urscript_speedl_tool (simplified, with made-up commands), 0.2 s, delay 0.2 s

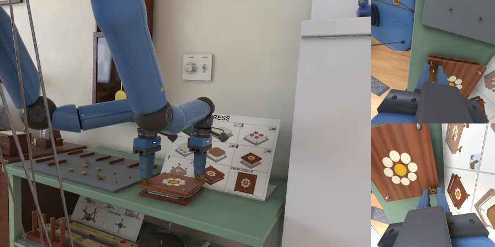R 64 289 1041, 0 100 0, 42 0 91, 20. L -115 290 973, 0 100 1, 43 -1 90, 20. Base. Camera 1105, 1 12 99, 100 -5 0

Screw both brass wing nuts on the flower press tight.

right: speedl(in_tool([-0.001, 0.001, 0.004, 0.00, 0.00, 0.00]), a=5)
right: rq_move(202)
left: speedl(in_tool([0.000, 0.000, 0.001, 0.00, 0.00, 0.00]), a=5)
left: rq_move(201)
set_base([0.000, 0.000, 0.00])
